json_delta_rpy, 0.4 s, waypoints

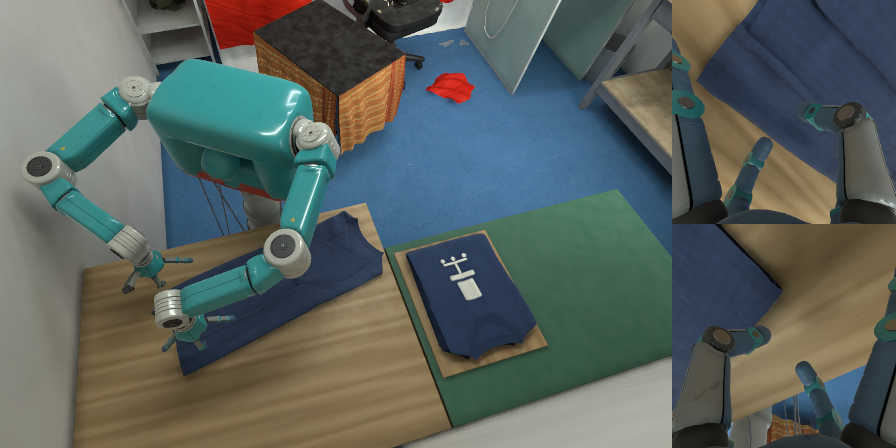R 440 -98 67, 0 -2 -100, -68 -73 1, 35, tips 0 -24 123, 96 0 109, 0 24 123, -96 0 108. L 556 109 83, 1 1 -100, -70 -71 -1, 35, tips 0 24 123, 94 0 110, 0 -24 123, -94 0 111. Base. Camera 682 545 1132, -48 -16 -86, -33 94 0

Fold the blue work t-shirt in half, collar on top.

{"right": {"position": {"x": -0.4, "y": 0.4, "z": -0.2}, "thumb": {"thumb_x": 0.0, "thumb_y": -0.1, "thumb_z": 0.0}, "index": {"index_x": -0.2, "index_y": 0.0, "index_z": 0.3}, "middle": {"middle_x": 0.0, "middle_y": 0.7, "middle_z": 0.2}, "ring": {"ring_x": -0.1, "ring_y": 0.0, "ring_z": -0.1}}, "left": {"position": {"x": 41.1, "y": -60.8, "z": -32.6}, "rotation": {"roll": -0.3, "pitch": 0.1, "yaw": 0.0}, "thumb": {"thumb_x": 0.0, "thumb_y": 0.4, "thumb_z": -0.2}, "index": {"index_x": 2.4, "index_y": 0.0, "index_z": -2.4}, "middle": {"middle_x": 0.0, "middle_y": -0.9, "middle_z": -0.1}, "ring": {"ring_x": -1.1, "ring_y": 0.0, "ring_z": -1.2}}}
